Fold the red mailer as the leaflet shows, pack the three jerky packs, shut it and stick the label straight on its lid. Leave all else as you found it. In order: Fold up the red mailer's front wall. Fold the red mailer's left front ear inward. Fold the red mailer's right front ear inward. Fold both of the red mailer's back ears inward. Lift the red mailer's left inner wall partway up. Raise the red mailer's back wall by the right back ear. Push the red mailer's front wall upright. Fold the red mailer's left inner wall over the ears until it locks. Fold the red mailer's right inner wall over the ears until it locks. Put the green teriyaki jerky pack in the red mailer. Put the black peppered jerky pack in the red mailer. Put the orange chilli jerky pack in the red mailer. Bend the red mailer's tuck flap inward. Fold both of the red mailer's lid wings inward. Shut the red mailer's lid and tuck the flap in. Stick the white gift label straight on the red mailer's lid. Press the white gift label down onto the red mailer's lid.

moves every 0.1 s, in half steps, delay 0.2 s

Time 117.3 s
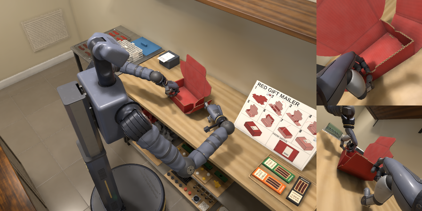C544 R557771515481575563478434572029t516516607i516577608m506544574r490540566l479539560e516757417 L509777561501600500412501453000t517464606i520450606m506455563r490458556l478458551e419733594

hold
hold
R492504516502500501500
R483508534506502501500
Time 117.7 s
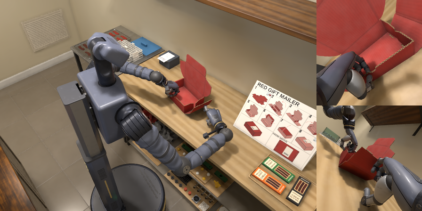C544 R556776516479569569480428566029t516516607i516577608m506544574r490540566l479539560e513759419 L509777561501600500412501453000t517464606i520450606m506455563r490458556l478458551e419733594

R473504551508502503500
R466498561508500503500
R463488564506494501500
R465480560502488501500
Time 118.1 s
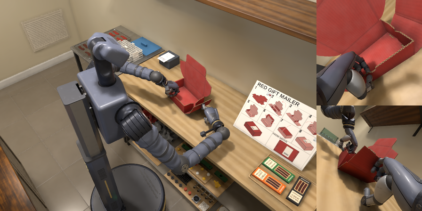C544 R552776522479566572481425564029t516516607i516577608m506544574r490540566l479539560e511761424 L509777561501600500412501453000t517464606i520450606m506455563r490458556l478458551e419733594

R471478550497484498500
R474480542490482496500
R477484537487484494500
R479488534485486493500i499501500
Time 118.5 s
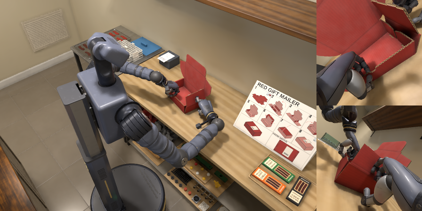C544 R545773535473565571476424561028t516516607i516577608m506544574r490540566l479539560e511761433 L509777561501600500412501453000t517464606i520450606m506455563r490458556l478458551e419733594

R481494531484488492500
R482500529482490491500
R486508522477492488500i499502501
R489512517470496484500t500501500i499500501
